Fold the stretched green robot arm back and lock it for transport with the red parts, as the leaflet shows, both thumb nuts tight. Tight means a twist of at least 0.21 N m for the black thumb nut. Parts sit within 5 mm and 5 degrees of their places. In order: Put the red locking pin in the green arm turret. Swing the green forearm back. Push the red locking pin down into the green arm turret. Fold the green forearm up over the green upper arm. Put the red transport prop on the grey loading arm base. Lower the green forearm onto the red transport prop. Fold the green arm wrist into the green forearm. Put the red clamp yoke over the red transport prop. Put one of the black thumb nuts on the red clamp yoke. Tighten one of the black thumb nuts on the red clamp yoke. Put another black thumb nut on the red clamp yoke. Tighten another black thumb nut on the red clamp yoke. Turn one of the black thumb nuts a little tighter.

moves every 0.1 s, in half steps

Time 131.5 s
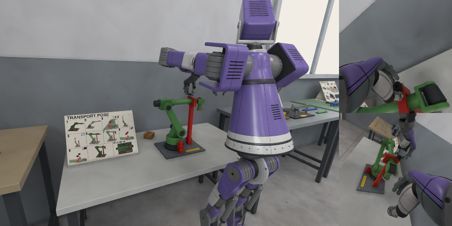C517 R596557576503600500400503498041t515519624i524575625m506575626r490540566e672533536 L538556563500600500567500426033t516477625i524429626m506429625r490460566e498498491

L501502498498384499500
L500502500497386501500e592508557
L501502498496394503500e594492549
L503500499499402502500e589488540
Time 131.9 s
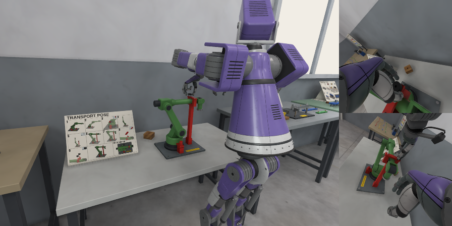C517 R596557576503600500400503498041t515519624i524575625m506575626r490540566e671533536 L538557563500600500600500495033t516477625i524429626m506429625r490460566e516498502

L502498501499410502500e575516530
L501498498498440499500
L502504496498474499500
hold
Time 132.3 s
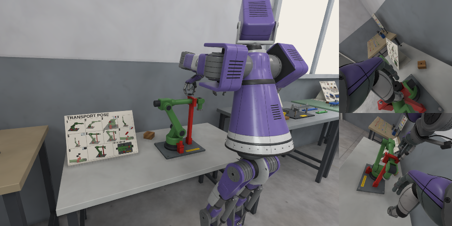C517 R596557576503600500400503498041t515519624i524575625m506575626r490540566e672534537 L539556563500600500595500530033t516477625i524429626m506429625r490460566e526501506

hold
L500502500500504500500t499498500i500502500
L499502502500506500500t499495500i500505500m500504500
L497500501500512500500t500495500i500505500
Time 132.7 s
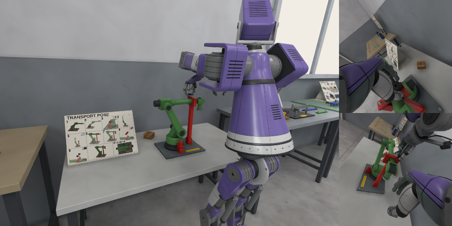C517 R596557576503600500400503498041t515519624i524575625m506575626r490540566e672534536 L538557563500600500596500528027t515474625i524433626m506431625r490460566e526501506

L500500500500522500500t500495500i500506500m500504500
L501500498500544500500t500500499i500505500m500504500e471472487
L500500500500564500500t500501500m500504500
L498498499500582500500t500495499i500503499m500501500e441466471
